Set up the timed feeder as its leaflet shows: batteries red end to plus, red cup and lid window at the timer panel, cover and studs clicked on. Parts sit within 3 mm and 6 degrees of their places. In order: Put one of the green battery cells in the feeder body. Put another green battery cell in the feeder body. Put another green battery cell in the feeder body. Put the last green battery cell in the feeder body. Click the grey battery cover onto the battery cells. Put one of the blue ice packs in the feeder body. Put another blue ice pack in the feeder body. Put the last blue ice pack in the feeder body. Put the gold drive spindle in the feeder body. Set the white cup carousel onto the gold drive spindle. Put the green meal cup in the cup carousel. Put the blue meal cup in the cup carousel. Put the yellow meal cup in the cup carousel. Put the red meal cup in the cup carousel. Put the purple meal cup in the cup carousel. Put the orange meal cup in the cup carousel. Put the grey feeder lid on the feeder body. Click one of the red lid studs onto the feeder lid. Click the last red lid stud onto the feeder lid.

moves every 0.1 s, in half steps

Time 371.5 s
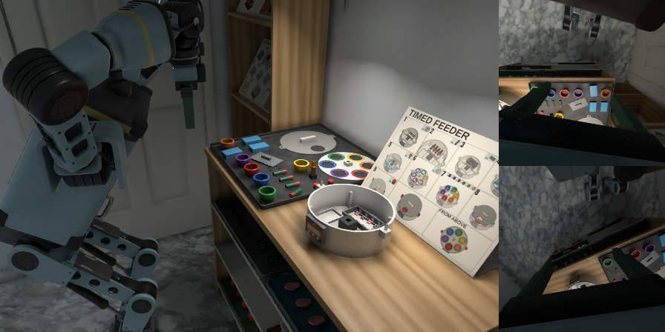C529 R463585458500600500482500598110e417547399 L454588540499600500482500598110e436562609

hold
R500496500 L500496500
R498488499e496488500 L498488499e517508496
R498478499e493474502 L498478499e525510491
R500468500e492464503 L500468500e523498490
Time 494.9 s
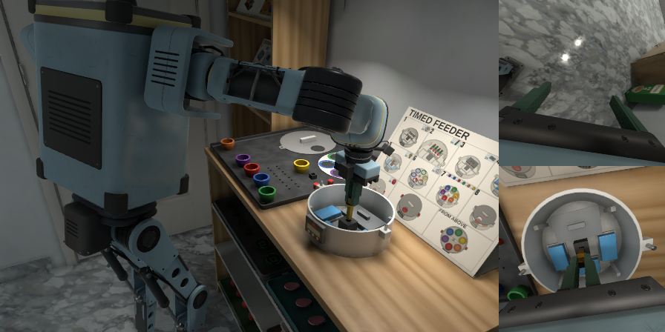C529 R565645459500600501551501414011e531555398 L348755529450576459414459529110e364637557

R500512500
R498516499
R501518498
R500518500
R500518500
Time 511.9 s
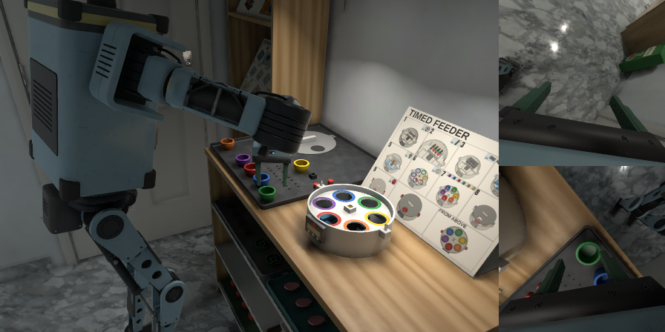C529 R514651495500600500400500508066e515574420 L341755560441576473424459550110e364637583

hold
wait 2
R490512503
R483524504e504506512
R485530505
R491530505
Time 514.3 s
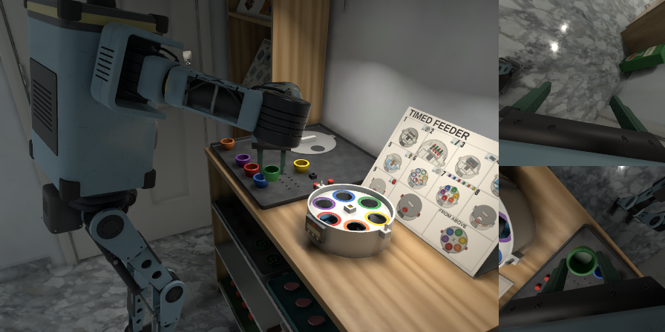C529 R515638494500600500401500513052e515570418 L341755561441576473424459550110e364637583

R569436473500520500500
R587464465500524500500
R597484461500526500500
R598498459500528500500
R599504457500528500500
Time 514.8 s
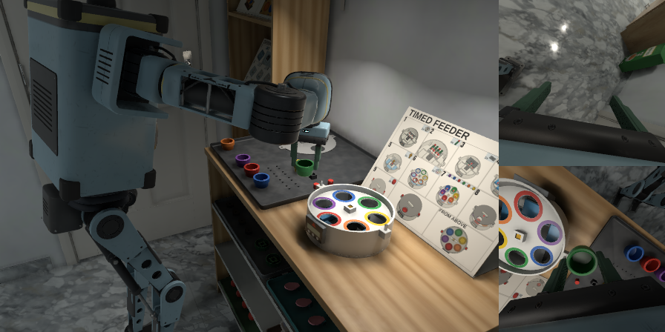C529 R540631485499600500407499536052e512565413 L341755560441576473424459550110e364637583

R599506457499528497500e503494503
R598504459499528497500
R597504461501528498500
R596506458500528500500
R593508459499528497500
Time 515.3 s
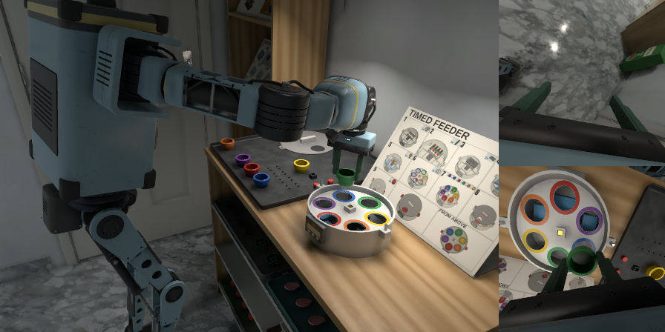C529 R567633474499600500420499559052e514566416 L341755560441576473424459550110e364637583

R584512467499524497500
R571520472499520497500
R543532483498512499500
R518542492
R503538497
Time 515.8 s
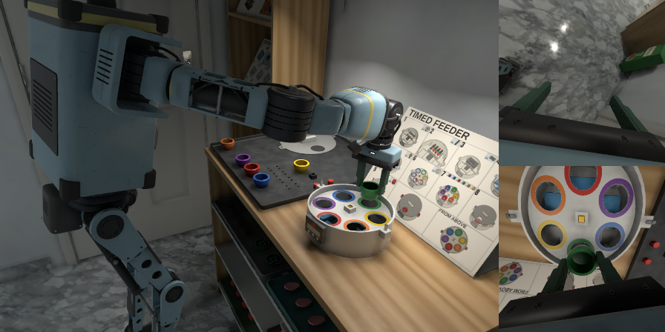C529 R580640469499600500428500569052e518570425 L341755560441576473424459550110e364637583

R500524500501500498500
R500512500
hold
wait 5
R503502499
R504504500
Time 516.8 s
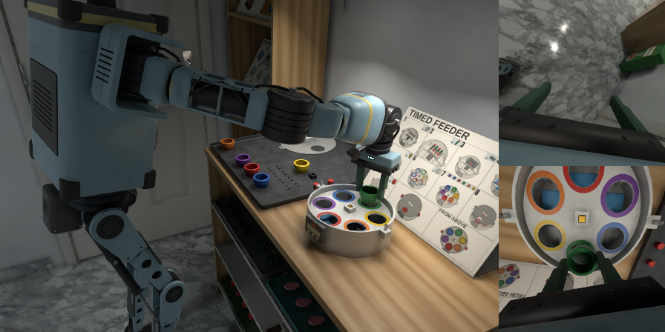C529 R580643469500600500428500569052e518571425 L341755560441576473424459550110e364637583

R503508499
R501508498
R500510500
R500514500
R500518500e502498505
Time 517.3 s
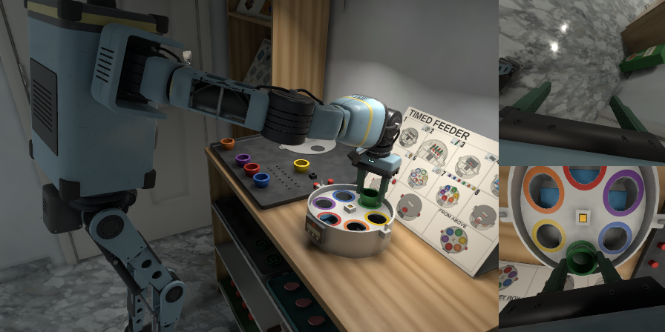C529 R580646468500600500428500569052e518572426 L341755560441576473424459550110e364637583

R500518500
R500514500
R500514500
R500510500
R500504500
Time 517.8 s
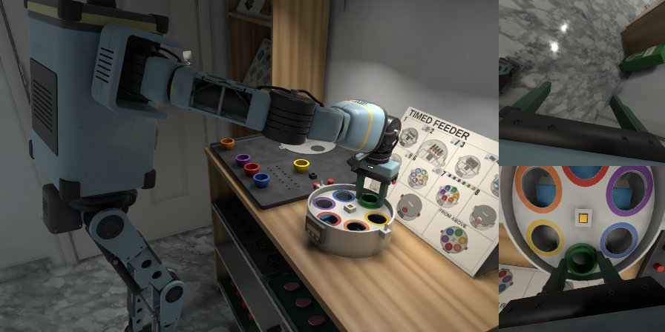C529 R580649469500600500428500569052e518573427 L341755560441576473424459550110e364637583

hold
hold
R500502500500500500510
R500502500500500500506
hold
hold
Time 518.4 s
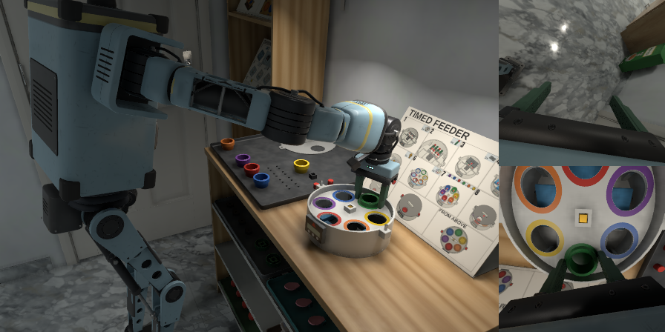C529 R580650469500600500428500569058e518573427 L341755560441576473424459550110e364637583

R500490500
R498474499
R491454507
R478436517
R458436531500498500500
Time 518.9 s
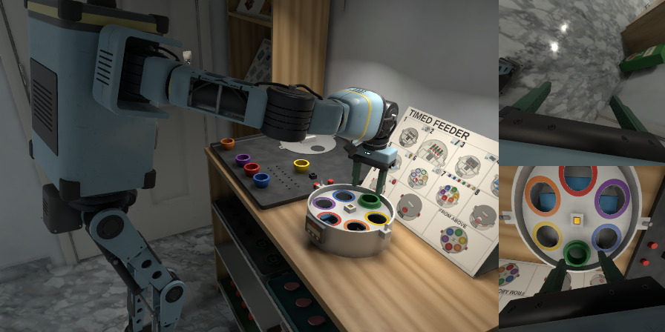C529 R577638471500600500428500569058e517569424 L341755560441576473424459550110e364637583

R437454544500496500500
R426476552500496500503
R420492556500496500500
R417504558499494502500
R417508558499494502500
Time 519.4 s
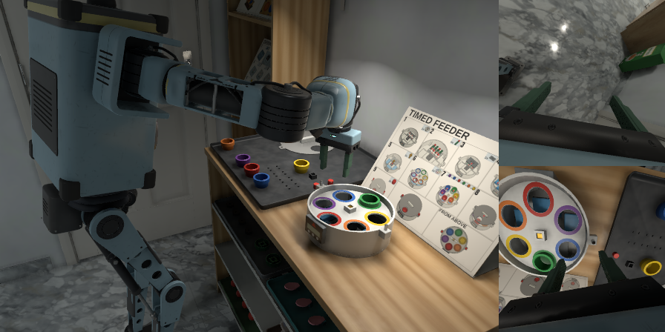C529 R555634485501600500424501565061e515567419 L341755560441576473424459550110e364637583

R417506558e506498511
R417506558501496503500
R416506559502494501503
R417508558500494500500
R417506558499494502500
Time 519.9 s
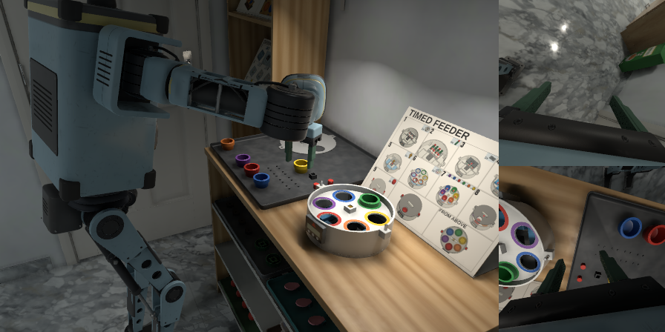C529 R532636500501600500422501562064e518569423 L341755560441576473424459550110e364637583

R417506558499496502500
R418512556500496500500
R420518555500494500500
R430528548500496500503e512520552
R442538539500498500500
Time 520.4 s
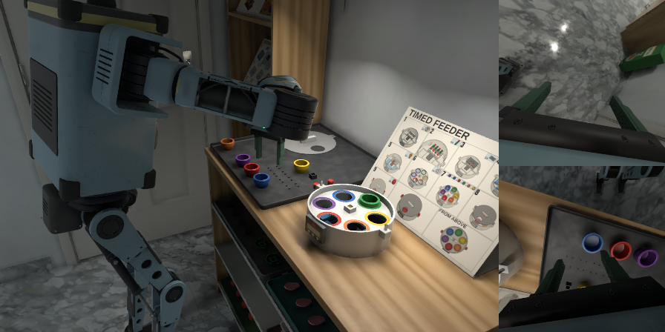C529 R511641514501600500419501559067e521575436 L341755561441576473424459550110e364637583

R459544527500498500500
R477546515
R488538508
R495526502
R500514500500498500500
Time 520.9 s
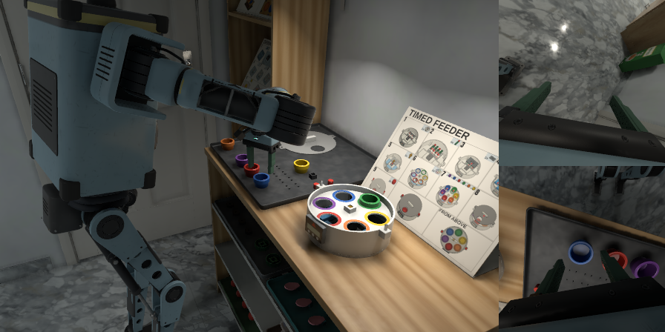C529 R506650517500600499419501558067e521580442 L341755560441576473424459550110e364637583

R500506500
hold
hold
R500500500
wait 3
R501512498
R501524496502500501500
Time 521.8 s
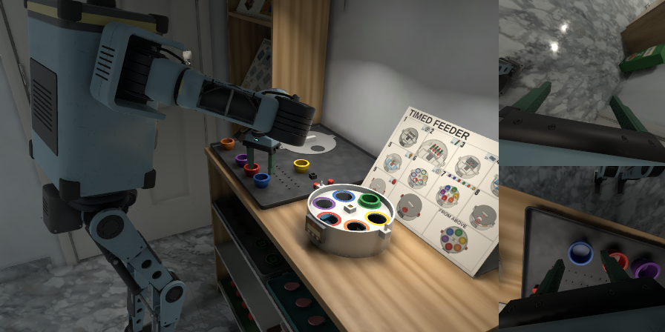C529 R506652517500600500418501558067e521581443 L341755560441576473424459550110e364637583

R501532496
R501530496
R501524498
R500516500
hold
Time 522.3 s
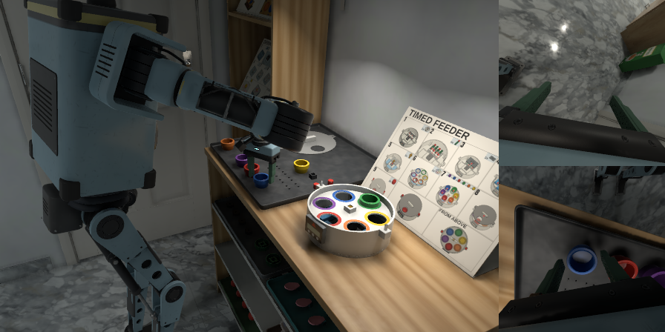C529 R507659517500600500418500558067e520584442 L341755560441576473424459550110e364637583

R500502500
R500500500500500500480
hold
hold
hold
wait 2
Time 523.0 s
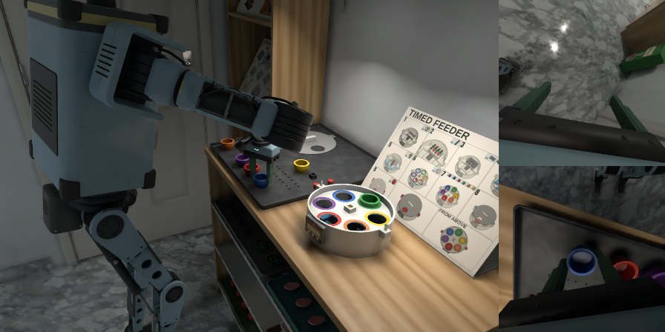C529 R507659517500600500418500558052e520584442 L341755560441576473424459550110e364637583

R502482501
R502460501
R504434500
R509418495500498500500e510458487
R523410485499492502500
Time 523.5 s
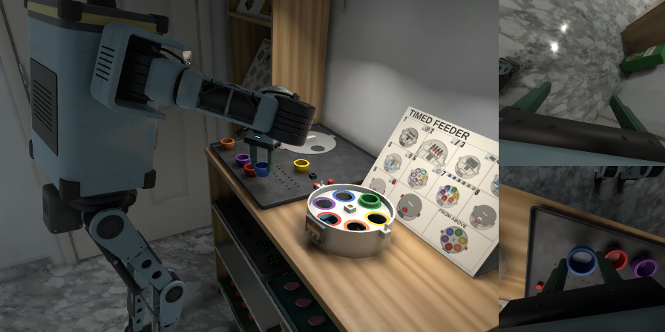C529 R508646516500600501418500557052e521578440 L341755560441576473424459550110e364637583

R539414472499488502500
R559434459499482502500
R572460449500478500500
R580482444500474500500
R584496439500474500500
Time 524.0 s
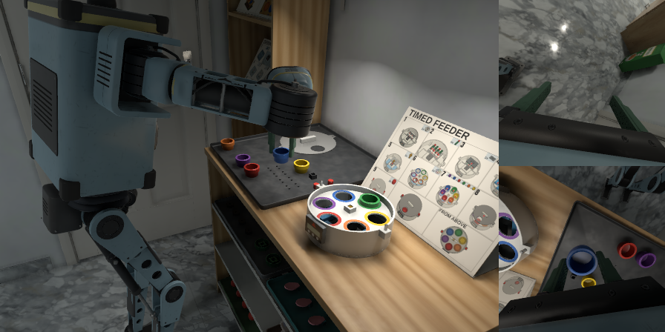C529 R524631505500600500409500541052e519569427 L341755560441576473424459550110e364637583

R586504439500474500500
R584504441500472500500
R584504439500472500500
R584504439500474500500e491486479
R584506441501474498500
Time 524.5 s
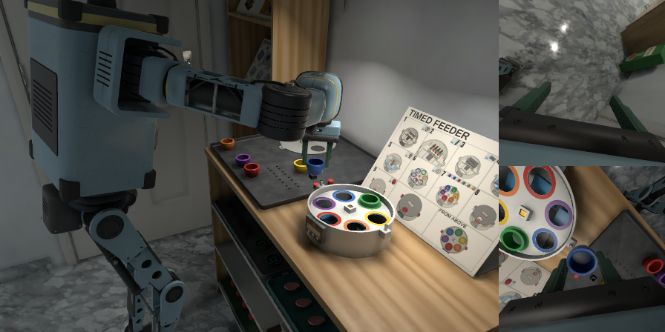C529 R548632489499600500402499517052e515566419 L341755560441576473424459550110e364637583

R580508444499474497500
R570514448498476499500
R557520458500480500500
R536532475
R513540490499496497500
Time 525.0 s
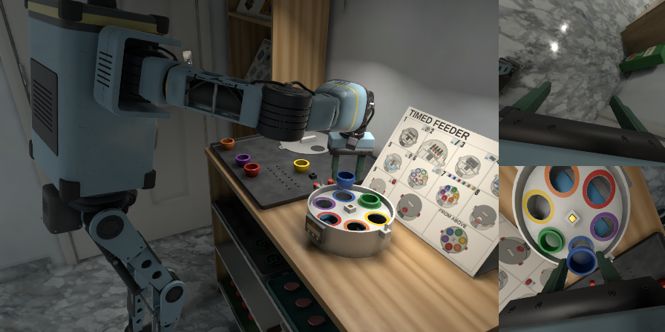C529 R565637477499600500400499499052e515567419 L341755560441576473424459550110e364637584

R501534498
R500522500
R499512502
hold
R500502500
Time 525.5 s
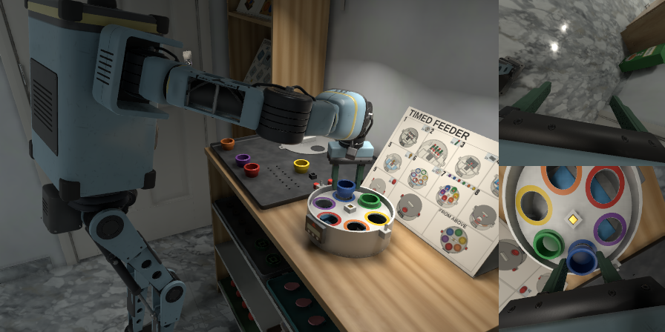C529 R565643477500600500400500498052e516569420 L341755560441576473424459550110e364637584

hold
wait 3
R497502501
R497504503502500501500
R497506501
R500506500
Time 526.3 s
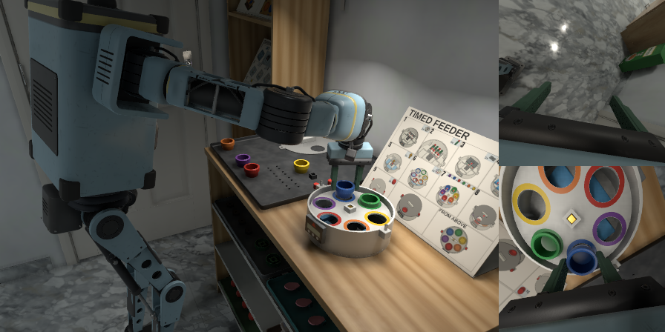C529 R565644477500600501400500498052e516569420 L341755560441576473424459550110e364637584

R500510500
R500514500
R500516500
R500518500
R500518500
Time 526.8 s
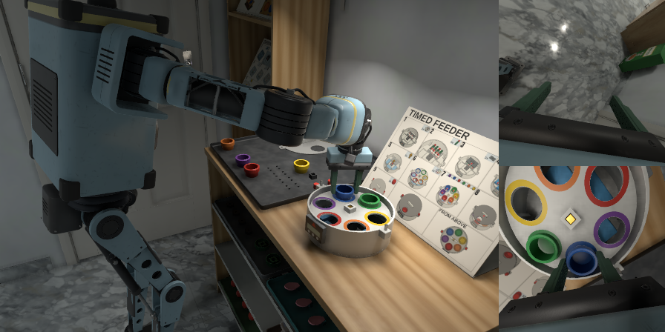C529 R565648477500600501400500498052e516570420 L341755560441576473424459550110e364637584

R501514498
R501508498
hold
hold
R500502500500498500510
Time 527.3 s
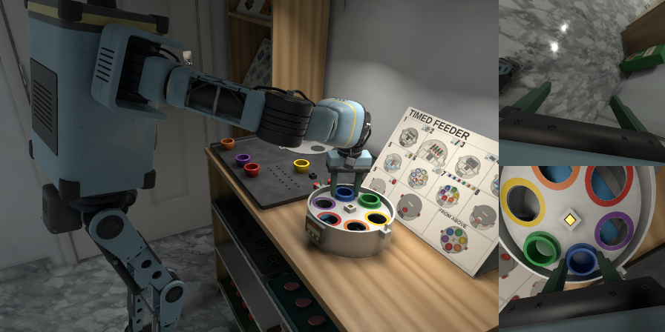C529 R565649477500600501400500498055e516571421 L341755560441576473424459550110e364637584

R500502500500498500506
R499500502500500500500
hold
R500490500
R500474500
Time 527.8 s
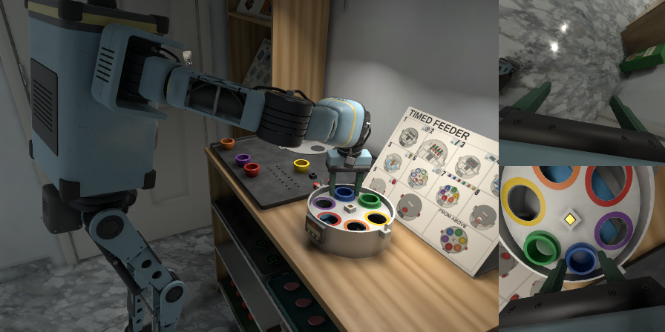C529 R565648477500600500400500498058e516571421 L341755560441576473424459550110e364637584

R499452508
R493434523
R484438547499502502503e509480514
R475460574499504502500
R470482593500506500500
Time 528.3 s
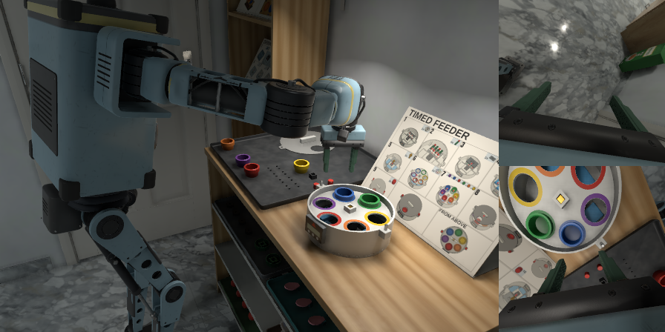C529 R560634489500600500400500500061e518567423 L341755560441576473424459550110e364637583

R466498598500506500500
R466506596500506500500
R466508598500504500500
R466510598500504500503
R466510598500506500500e514508579
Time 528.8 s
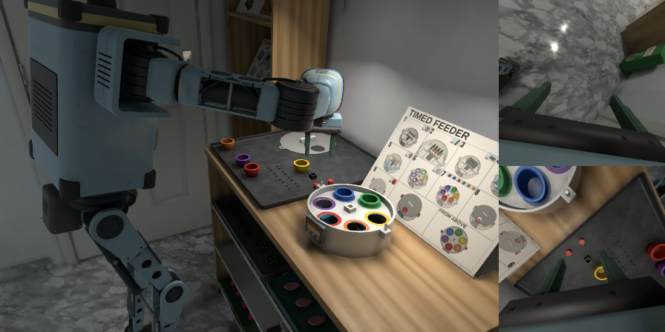C529 R551636516500600500400500505064e523571441 L341755561441576473424459550110e364637583

R466512596500506500504
R468516593500504500500
R470530581500504500500
R475538570
R483544549500502500500
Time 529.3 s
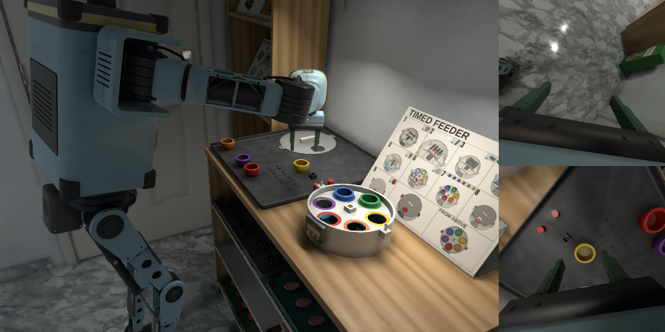C529 R543643538500600500400500509066e524576462 L341755560441576473424459550110e364637583

R491544529
R495540513
R498528506
R499516502
R500506500
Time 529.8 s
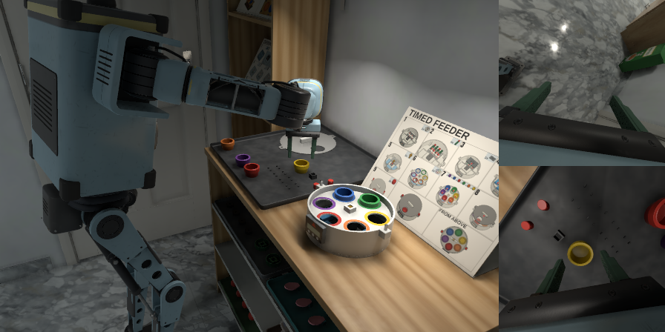C529 R542651541500600500400500509066e522581467 L341755560441576473424459550110e364637583

R500502500
hold
hold
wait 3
R503512499
R505524498501502498500
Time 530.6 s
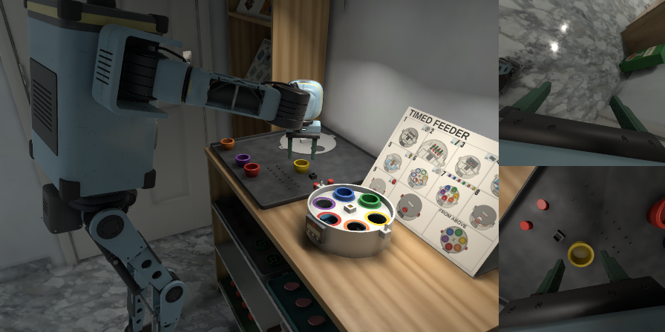C529 R542653541500600500400500509066e522581467 L341755560441576473424459550110e364637583

R504530500e499506504
R503528499
R500522500
R500514500
R500508500
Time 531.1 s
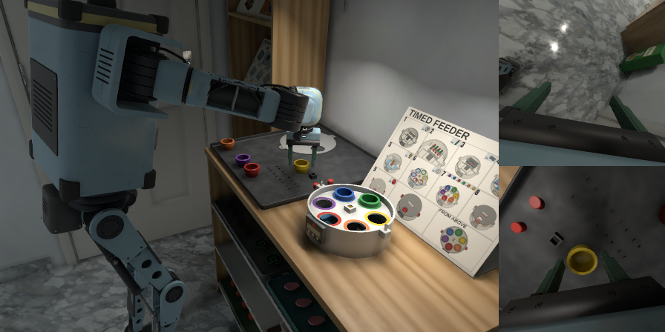C529 R543658541500600500401500510066e522583468 L341755560441576473424459550110e364637583

hold
R500500500
R500498500500498500481
hold
R500500500500500500500
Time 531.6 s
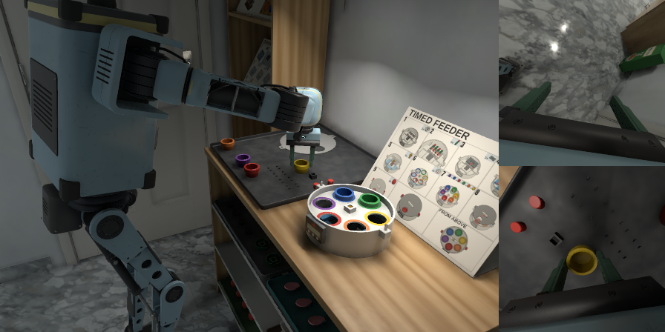C529 R542659541500600500400500509053e522583468 L341755560441576473424459550110e364637583

hold
hold
hold
R500482500
R502460501
R503432497
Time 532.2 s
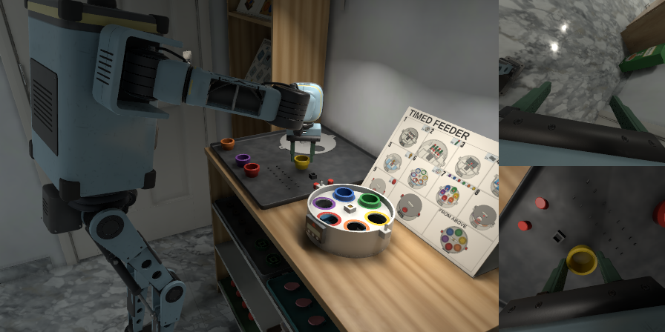C529 R543653541501600500400501509053e522582468 L341755560441576473424459550110e364637583

R505414487500496500500
R514408471502490501500
R521416452499486502500e511454451
R530438430499480502500
R534462414499476502500
